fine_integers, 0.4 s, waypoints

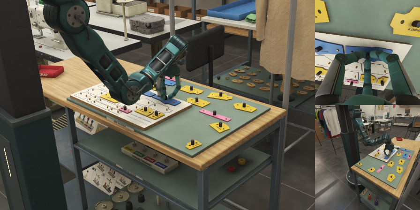R 511 90 51, -7 9 -99, -33 -94 -6, 16, tips 0 -16 152, 14 8 152, -15 8 152. Base. Camera -480 -1097 725, 56 71 -42, 77 -64 -5
51074,9015,5104,-30236,5110,1262,1609,0,-1632,15207,1367,789,15157,-1465,846,15200,0,0,0

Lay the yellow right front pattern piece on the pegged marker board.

52340,7909,6853,-30251,5204,1101,2331,0,-1971,15226,1723,1021,15254,-1732,1027,15203,5,0,13
